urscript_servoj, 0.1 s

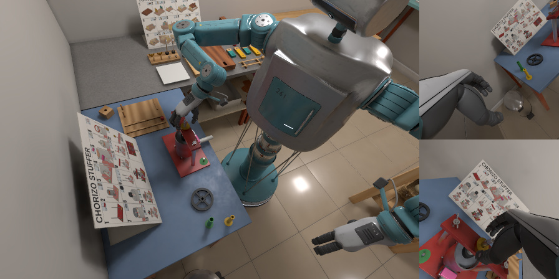R joints 71 57 -73 133 40 -95 86, 439 -238 227, 0 -1 -100, 96 -29 1, 49, tips 15 15 125, 21 78 125, 4 78 125. L joints 129 81 -121 119 86 -53 15, 449 332 301, 0 0 -100, -91 42 0, 52, tips 15 -13 124, 21 -80 125, 4 -80 125. Torso joints 350. Base. Camera 754 120 840, -45 -33 -83, -70 71 10
servoj([1.2367, 0.9958, -1.2780, 2.3223, 0.6993, -1.6586, 1.5054]) # right
rq_move(126) # right
set_thumb([0.015, 0.015, 0.125]) # right
set_index([0.021, 0.078, 0.125]) # right
set_middle([0.004, 0.078, 0.125]) # right
servoj([2.2548, 1.4123, -2.1181, 2.0850, 1.5036, -0.9325, 0.2700]) # left
rq_move(116) # left
set_thumb([0.015, -0.013, 0.124]) # left
set_index([0.021, -0.080, 0.125]) # left
set_middle([0.004, -0.080, 0.125]) # left
set_torso([0.350])
set_base([0.000, 0.000, 0.0000])

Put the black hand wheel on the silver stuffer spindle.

servoj([1.2802, 0.9592, -1.2491, 2.3076, 0.7613, -1.6957, 1.4829]) # right
rq_move(125) # right
servoj([2.2557, 1.4126, -2.1175, 2.0859, 1.5038, -0.9334, 0.2704]) # left
rq_move(117) # left
set_index([0.021, -0.081, 0.125]) # left
set_middle([0.004, -0.081, 0.125]) # left
set_base([0.000, 0.000, 0.0001])
